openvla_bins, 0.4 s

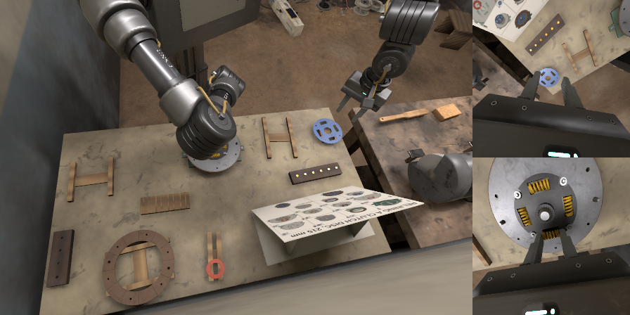R -93 -96 942, -10 45 89, -98 12 -17, 33. L 339 -135 745, -9 45 89, -77 -60 23, 43. Base. Camera 878, 9 -45 -89

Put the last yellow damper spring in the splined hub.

128 130 131 128 128 128 0 128 128 128 128 128 128 99 128 128 128
